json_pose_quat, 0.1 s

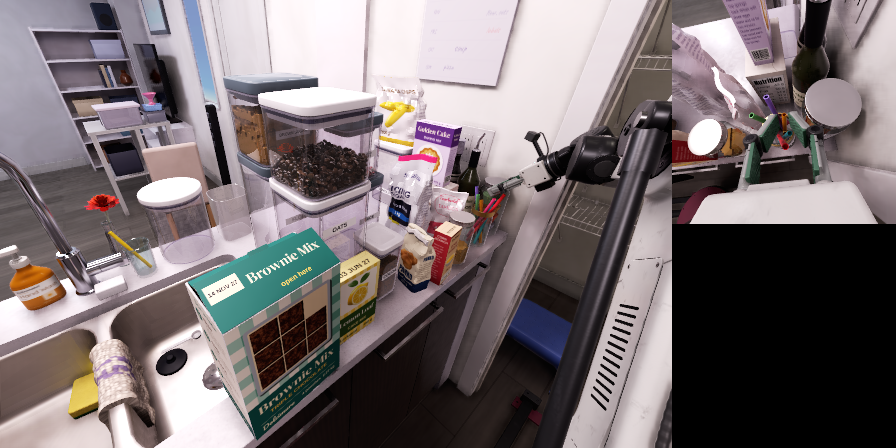R 739 -442 182, 64 34 -69, 47 -88 0, 17. Base. Head -12 32. Camera 68 181 556, 83 -18 -53, -21 -98 0
{"arm": {"position": [0.739, -0.442, 0.182], "rotation": [0.095, -0.891, -0.223, -0.385], "gripper": 0.017}, "base": [0.000, 0.000, 0.000], "head": [-0.209, 0.559]}

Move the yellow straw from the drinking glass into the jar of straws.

{"arm": {"position": [0.732, -0.446, 0.209]}}
